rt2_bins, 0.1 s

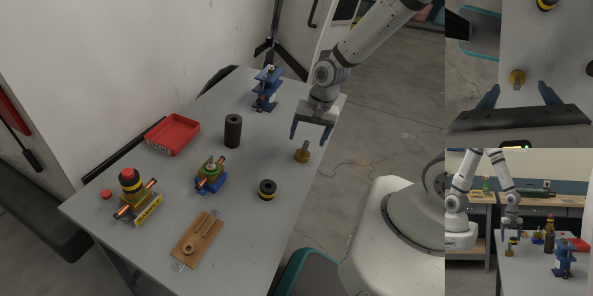R 380 -124 894, 0 1 -100, 95 31 1, 82. Base. Camera 272 515 1387, 41 -61 -68, -81 -58 3

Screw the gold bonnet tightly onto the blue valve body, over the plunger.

0 128 127 121 128 128 132 64 128 128 128
